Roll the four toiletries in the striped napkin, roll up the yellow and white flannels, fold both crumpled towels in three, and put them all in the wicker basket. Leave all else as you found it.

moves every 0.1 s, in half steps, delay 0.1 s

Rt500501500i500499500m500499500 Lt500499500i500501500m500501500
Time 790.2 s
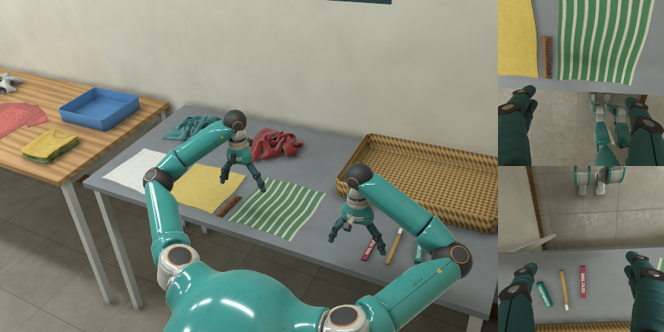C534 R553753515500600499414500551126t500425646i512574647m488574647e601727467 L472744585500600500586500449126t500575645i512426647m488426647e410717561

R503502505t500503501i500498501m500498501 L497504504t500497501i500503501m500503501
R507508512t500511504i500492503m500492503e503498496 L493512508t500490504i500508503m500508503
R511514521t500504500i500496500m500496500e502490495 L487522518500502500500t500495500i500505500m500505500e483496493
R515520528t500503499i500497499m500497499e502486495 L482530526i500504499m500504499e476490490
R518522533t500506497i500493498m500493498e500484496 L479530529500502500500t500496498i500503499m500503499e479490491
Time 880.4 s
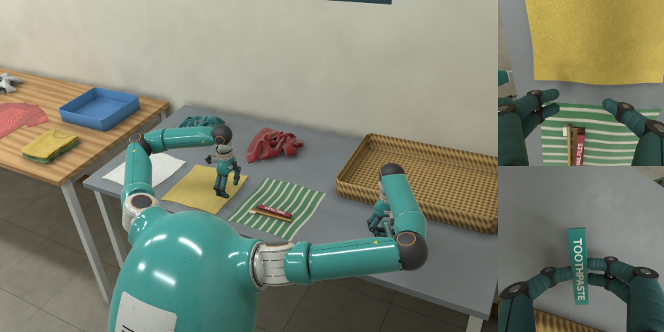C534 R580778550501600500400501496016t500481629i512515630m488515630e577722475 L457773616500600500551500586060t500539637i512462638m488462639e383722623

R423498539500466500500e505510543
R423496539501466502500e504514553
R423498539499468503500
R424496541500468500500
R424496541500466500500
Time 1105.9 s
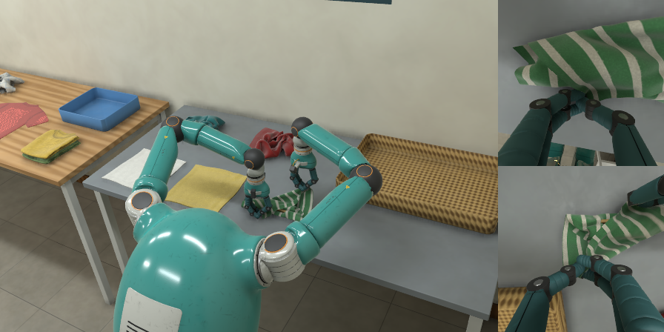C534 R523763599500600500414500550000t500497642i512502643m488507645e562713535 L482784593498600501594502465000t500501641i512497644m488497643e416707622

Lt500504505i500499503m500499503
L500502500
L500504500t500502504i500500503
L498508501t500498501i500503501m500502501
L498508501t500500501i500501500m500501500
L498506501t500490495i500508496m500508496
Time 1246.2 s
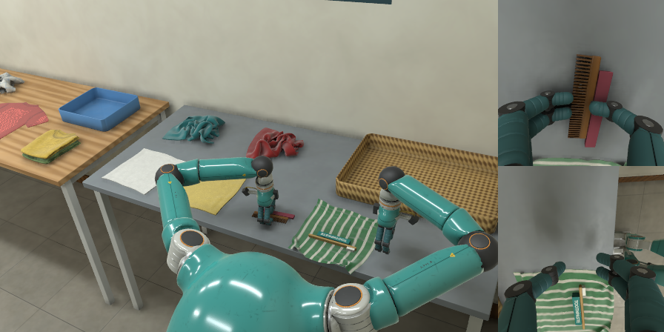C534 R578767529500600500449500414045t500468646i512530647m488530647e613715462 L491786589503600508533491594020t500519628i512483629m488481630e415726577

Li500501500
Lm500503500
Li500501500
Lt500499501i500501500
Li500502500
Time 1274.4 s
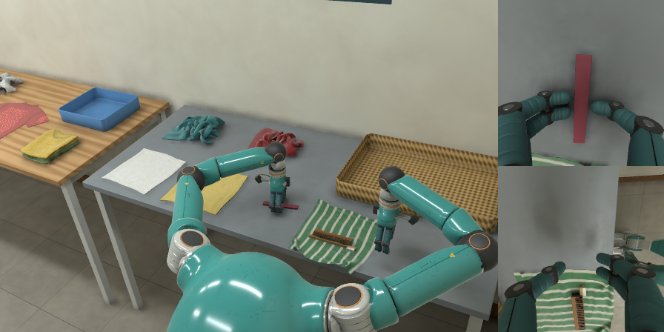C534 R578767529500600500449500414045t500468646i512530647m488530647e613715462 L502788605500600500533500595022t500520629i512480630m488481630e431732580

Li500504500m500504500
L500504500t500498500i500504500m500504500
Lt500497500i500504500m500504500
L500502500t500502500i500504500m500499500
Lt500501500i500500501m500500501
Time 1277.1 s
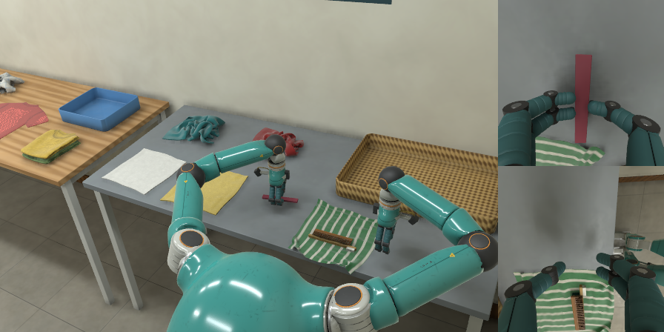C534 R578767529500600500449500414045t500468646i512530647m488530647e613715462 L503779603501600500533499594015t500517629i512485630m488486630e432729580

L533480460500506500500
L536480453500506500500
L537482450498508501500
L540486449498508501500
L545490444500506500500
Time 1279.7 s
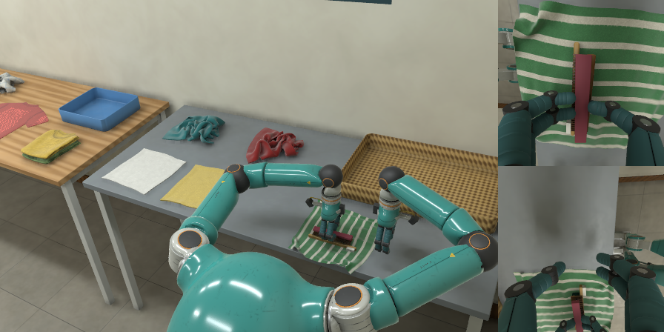C534 R578767529500600500449500414045t500468646i512530647m488530647e613715462 L541779554501600500549499587015t500517629i512485630m488486630e469730573

L500506500
L500506500
L498506501498500501500
L498506501
hold
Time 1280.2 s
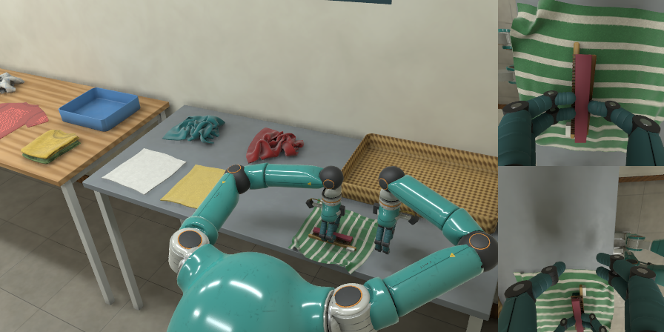C534 R578767529500600500449500414045t500468646i512530647m488530647e613715462 L541781554500600500549500587015t500517629i512485630m488486630e469730573

hold
hold
Lt500499500i500501500m500502499
Lt500501500i500501500m500501500
Lt500502500i500498500m500498500
hold
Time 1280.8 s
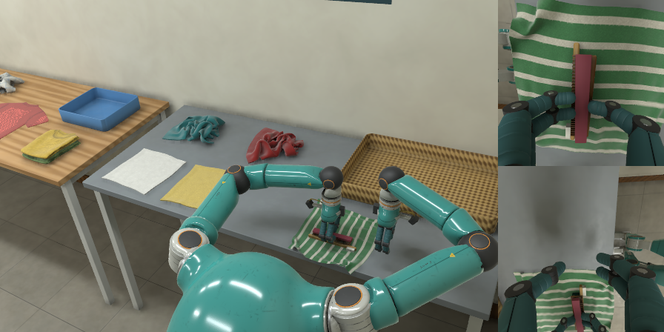C534 R578767529500600500449500414045t500468646i512530647m488530647e613715462 L541781554500600500549500587016t500518630i512485630m488486630e469731573

hold
Lm500498500
Lt500502500i500496500m500495500
hold
hold
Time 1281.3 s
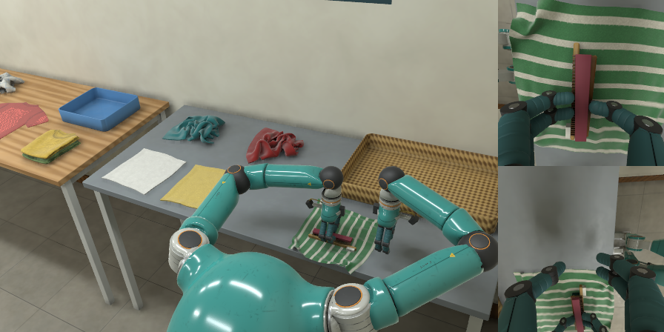C534 R578767529500600500449500414045t500468646i512530647m488530647e613715462 L541781554500600500549500587021t500520629i512482630m488482630e469731573

hold
Lt500503500i500497500m500497500
hold
hold
hold
hold
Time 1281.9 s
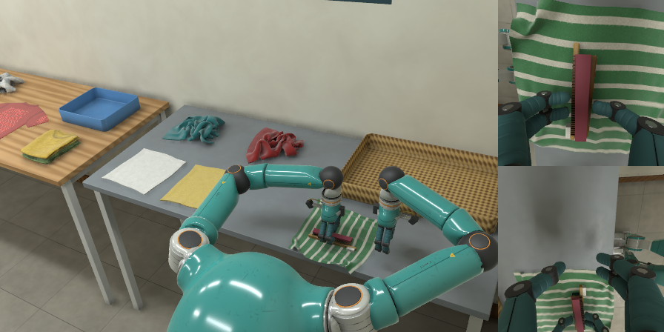C534 R578767529500600500449500414045t500468646i512530647m488530647e613715462 L541781554500600500549500587029t500524629i512477630m488477630e469731573

hold
L500496500
L500490500t500501500i500499500m500499500
L500484500
L498480501t500502500i500498500
L491480500i500499500m500499500
L480482502501500502500t500503500i500497500m500497500
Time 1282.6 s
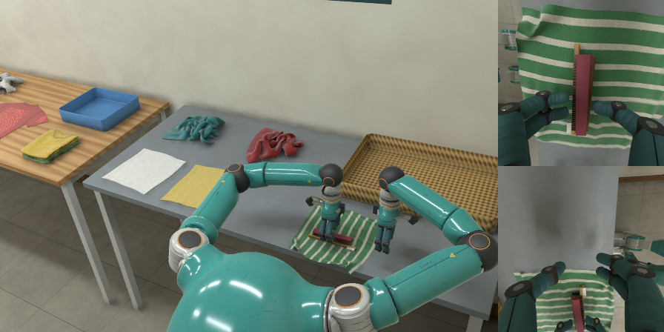C534 R578767529500600500449500414045t500468646i512530647m488530647e613715462 L541778554500600500549500587032t500525629i512476630m488476630e468728573

L460478501
L442472502500502500500t500504500i500496500m500496500
L431472503m500497500
L430476501t500503500i500497500m500497500
L444480501498502501500t500502500
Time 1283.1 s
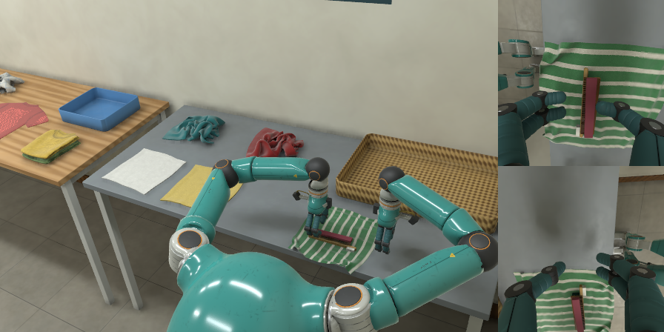C534 R578767529500600500449500414045t500468646i512530647m488530647e613715462 L527771555500600500550500587040t500529629i512472630m488472631e455725577

L460486501i500498500m500498500
L480492502
L494498501501500502500
hold
hold
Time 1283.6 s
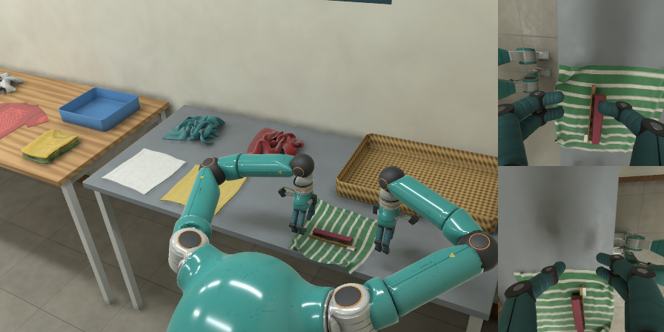C534 R578767529500600500449500414045t500468646i512530647m488530647e613715462 L520768555500600500551500586044t500531629i512470630m488470631e451724578

Lt500502503i500498502m500498502
Lt500510510i500489510m500489510
Lt500526517i500473516m500473516
Lt500533514i500467514m500467514
Lt500530507i500472507m500472507
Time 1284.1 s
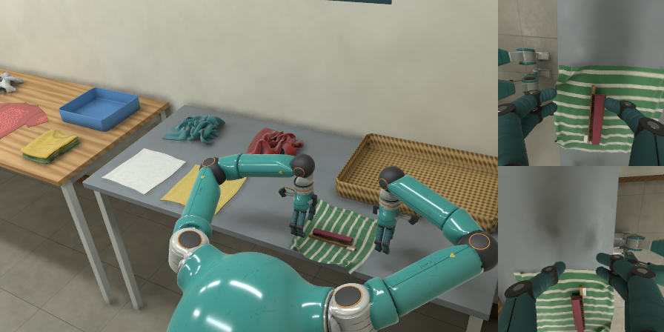C534 R578767529500600500449500414045t500468646i512530647m488530647e613715462 L520769555499600500551500586091t500553645i512446646m488445646e451724578

Lt500518501
Lt500512499i500490499m500490499
Lt500506499
hold
R493502499502500499500 L498500496502500499500t500497500i500501500m500501500
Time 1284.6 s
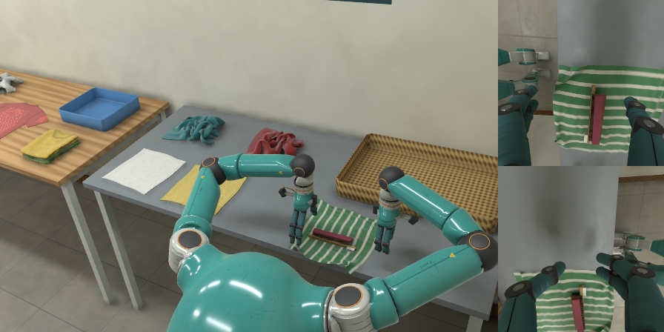C534 R578767529500600500449500414045t500468646i512530647m488530647e613715462 L520769555499600500551500586126t500575646i512427646m488426646e451724578

R483504498504500498500 L498502492504500498500t500492502i500507502m500507502
R469504497507500496500 L496504488507500496500t500497500i500504500m500503500
R455508497509500495500 L495506482508500493500t500492499i500510500m500510500
R446510497511500494500i500501500m500501500 L495506478510500493500t500491499i500510499m500510499
R445510496512500493500 L495506478512500493500t500491499i500510499m500510499
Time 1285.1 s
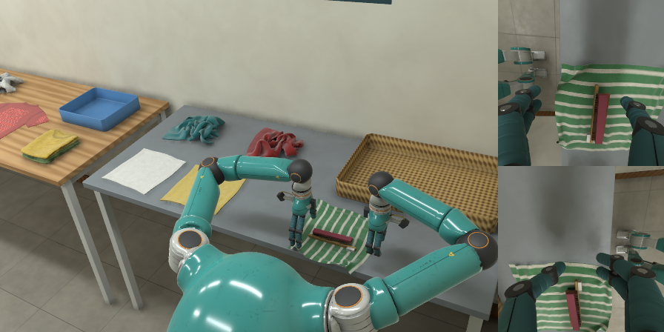C534 R569769528504600507450508414045t500468646i512531647m488530647e612715464 L519770551504600507550492586110t500565646i512438647m488437647e450724578

R445508496512500493500 L495506478512500493500t500493499i500511499m500510499
R445510496512500493500 L495508478511500492500t500494500i500510500m500511500
R444510496511500494500t500499500m500501500 L495508478510500493500t500494500i500513500m500512500
R445510496511500494500e480494538 L495506478511500494500t500493500i500506500m500512500
R445510496511500494500e480490538 L495506478512500493500t500492500i500511500m500512500
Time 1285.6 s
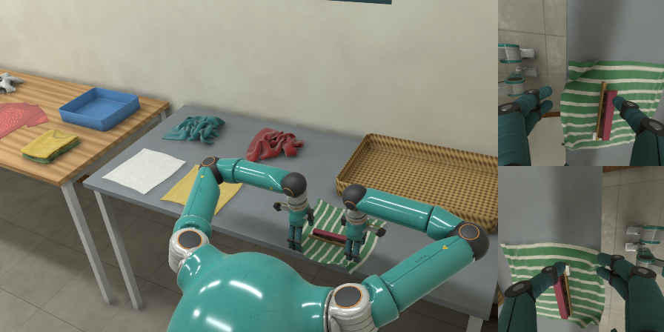C534 R554771528510598518451521416046t500468646i512531647m488531647e609715472 L518771546510598518549480584084t500554646i512453646m488453647e451724578

R445510496512500493500 L495508478512500493500t500492500i500511500m500511500
R449514498512500493500t500499500i500501500 L496512480512500493500t500492500i500512500m500511500
R458520498512500493500 L496518484512500493500t500491500i500505500m500505500
R471528497512500493500 L498524488512500493500t500491500i500505500m500505500
R485536497512500493500 L498534492512500493500t500491500i500504500e512508498
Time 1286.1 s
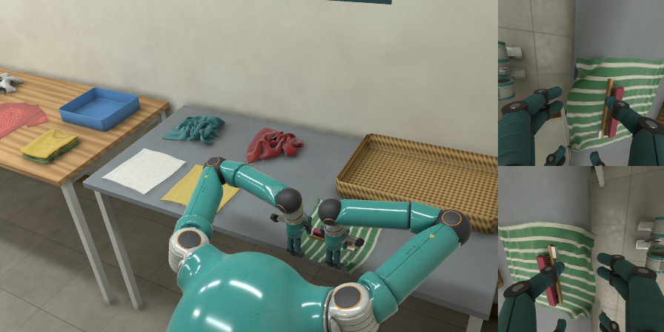C534 R542777527517594530453535419048t500467646i512532647m488531647e603715484 L517776541517594530547465581058t500541646i512465646m488466647e455724578

R496538497511500494500 L499538498510500493500t500498500i500503500m500503500
R501536502509500495500 L500538500508500493500t500490498i500510498m500510498
R503532505506500494500 L502532504507500496500t500498500i500501500m500501500
R505524509504500495500 L505524509505500497500t500489498i500507499m500507499
R507516510 L507516512t500500501i500497501m500496501
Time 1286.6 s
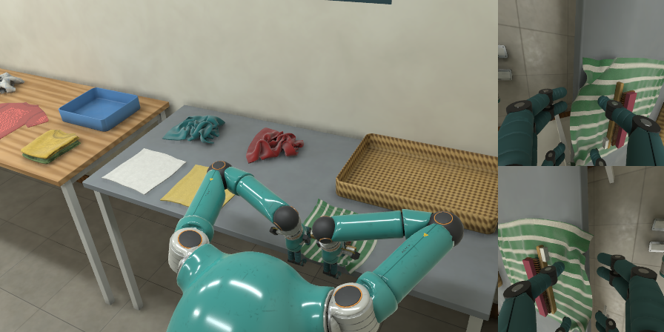C534 R542785528521591536454542422048t500467646i512532647m488532647e601720487 L517784542521591536546458578045t500533645i512471646m488471646e456729578

R508510511 L507510512
R507504512 L507504512t500503501i500496501
R506500511 L506500511
R504500507 L504500507
hold
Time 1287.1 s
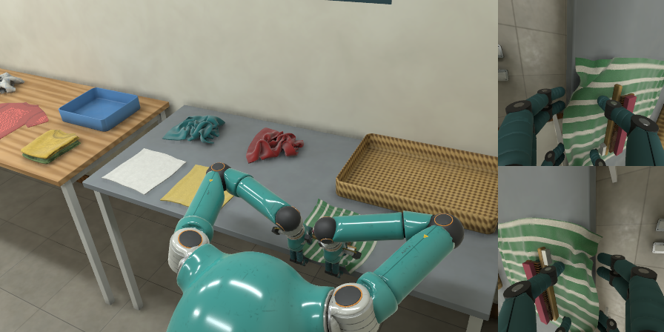C534 R544786531522591536454542422048t500467646i512532647m488532647e602721487 L519785544522591536546458578048t500533646i512469647m488468647e455730578

L500500500
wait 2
R500494500 L500494500
R500490500t500501500i500499500 L500490500503500501500t500499500
R500488500501500502500 L500488500
R500488500m500499500 L502488499i500501500m500501500
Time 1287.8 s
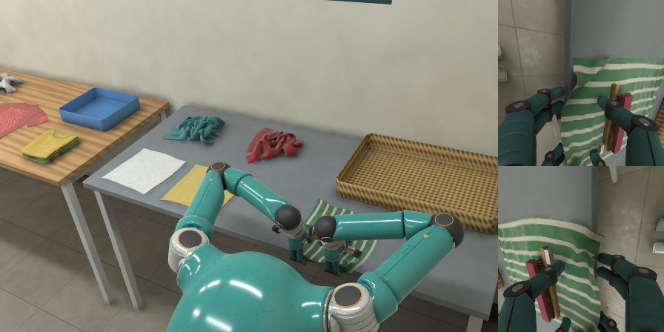C534 R544785531521591536454542422047t500467646i512531647m488532647e602720486 L519784544521590537546457578047t500533646i512468647m488468647e455729578

R500488500t500504499i500497499m500496499 L503488501t500496499i500504499m500503499
R501488502t500503500i500497500m500497500 L501490502498500501500t500497500i500504500m500503500
R501488502498500501500t500506499i500496499m500495499 L501490502t500492498i500506499m500506499
R501490502t500502500i500498500m500497500 L501488502496500502500t500498500i500502500m500502500
R502492504496500502500t500504499i500497500m500496499 L501490502496500502500t500496500i500503500m500503500
